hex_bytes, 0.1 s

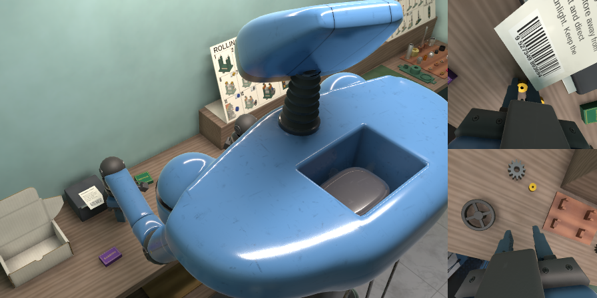R 38 1120 1178, -19 95 24, 34 -17 93, 42. L -335 1211 1008, 0 100 0, 6 0 100, 19. Base. Camera 1224, 1 67 74, 100 -1 0

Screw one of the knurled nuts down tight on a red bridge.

8008008008008008008D5800800800800800800FEB800800800
